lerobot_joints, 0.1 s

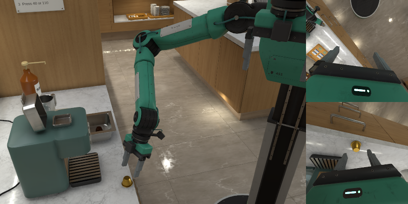R joints 13 69 -47 105 -143 55 -116, 489 -482 70, 36 -14 -92, 34 94 -1, 64. L joints 124 9 -99 91 -57 87 -101, 497 -71 571, 0 0 -100, 0 100 0, 110. Torso joints 889. Camera 1121 -23 825, -75 -43 -51, -49 87 0
{"right_j1.pos": 13.3, "right_j2.pos": 69.1, "right_j3.pos": -46.7, "right_j4.pos": 105.2, "right_j5.pos": -142.9, "right_j6.pos": 54.8, "right_j7.pos": -116.4, "right_grip.pos": 58, "left_j1.pos": 123.9, "left_j2.pos": 8.7, "left_j3.pos": -98.9, "left_j4.pos": 90.9, "left_j5.pos": -56.6, "left_j6.pos": 86.9, "left_j7.pos": -101.4, "left_grip.pos": 100, "t1.pos": 889.4}

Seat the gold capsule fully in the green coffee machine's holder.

{"right_j1.pos": 13.3, "right_j2.pos": 67.9, "right_j3.pos": -47.0, "right_j4.pos": 102.9, "right_j5.pos": -143.2, "right_j6.pos": 53.1, "right_j7.pos": -117.3, "right_grip.pos": 53, "left_j1.pos": 123.9, "left_j2.pos": 8.7, "left_j3.pos": -98.9, "left_j4.pos": 90.9, "left_j5.pos": -56.6, "left_j6.pos": 86.9, "left_j7.pos": -101.4, "left_grip.pos": 100, "t1.pos": 889.4}
